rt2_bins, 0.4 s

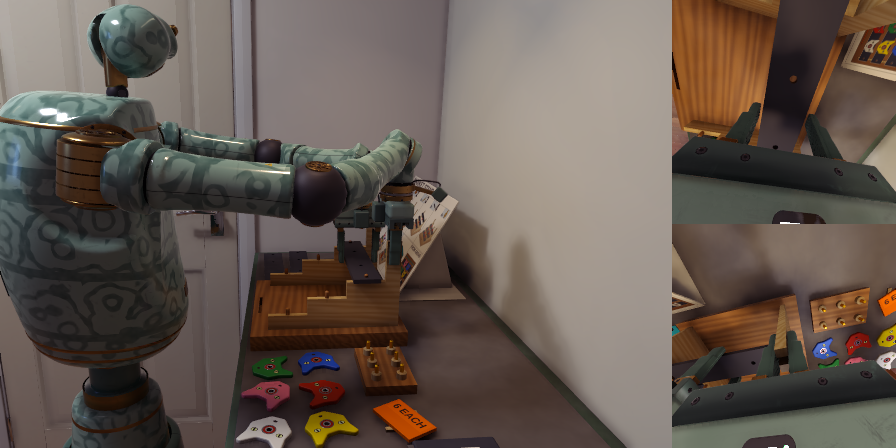R 557 -102 188, 0 0 -100, -14 -99 0, 12. L 522 29 151, 0 0 -100, 99 -13 0, 63. Base. Camera 202 -1038 504, 24 94 -24, 97 -24 2

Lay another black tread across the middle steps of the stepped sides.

0 128 128 128 128 128 128 255 126 142 150 128 128 128 97 128 128 128
